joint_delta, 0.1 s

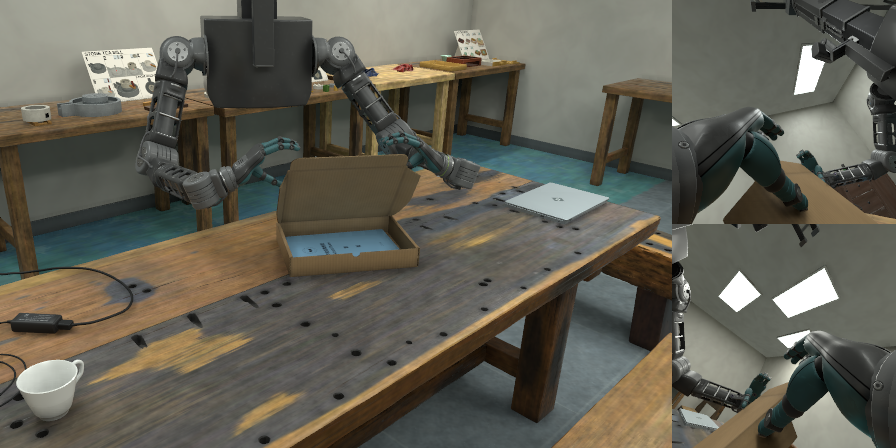R joints 25 17 -23 80 133 -71 -82, 510 -18 261, -10 95 -28, 9 29 95, 96, tips 18 -9 124, 21 104 125, 4 105 125, -13 104 122. L joints 23 31 -3 67 141 -97 -77, 505 268 261, -8 -96 -27, -11 28 -95, 96, tips 16 7 124, 21 -104 125, 4 -104 126, -13 -105 122. Torso joints 338. Base. Camera 1983 -326 711, -89 27 -38, 28 96 3

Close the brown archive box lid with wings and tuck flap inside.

R554500464441452498511500t499500500i500501500m500499500r500500500 L556503454443433496477500t497503499i500500501m500500500r500500500 B500500500
